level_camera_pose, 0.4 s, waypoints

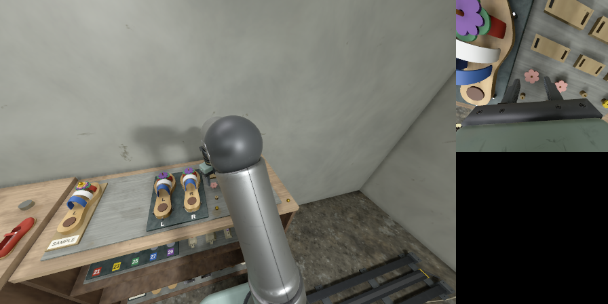R -71 562 513, 0 100 0, 75 0 66, 50. Base. Camera 624, 0 60 80, 100 0 0
R482641378500600500575500566050 B500500500

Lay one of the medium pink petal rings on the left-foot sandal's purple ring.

R482647378500600500576500565050
